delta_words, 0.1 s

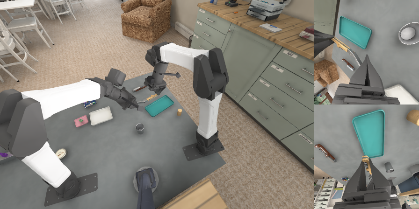R 5 538 501, -28 94 -18, 59 2 -81, 15. L -97 548 408, 39 85 35, -59 52 -61, 0. Camera 638, 0 79 61, 100 0 0

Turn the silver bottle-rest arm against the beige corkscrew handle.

R left 2 away 3 tipaway 1 close 10 L left 8 away 15 cw 4 tipright 1
